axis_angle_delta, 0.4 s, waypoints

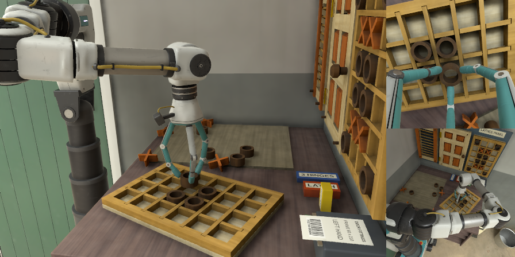R 459 -348 68, 0 1 -100, -37 93 1, 41, tips 0 -26 199, 23 14 199, -24 14 199. Base. Camera 600 -1120 458, -15 93 -32, 99 14 -4

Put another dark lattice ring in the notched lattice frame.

position: -0.1 0.1 -1.2; rotation: 0.92 -0.39 -0.09 0.1; gripper: 2.6; thumb: 0.0 0.9 -0.2; index: -1.3 -0.7 -0.4; middle: 1.2 -0.7 -0.4
base: 0.0 0.1 0.0
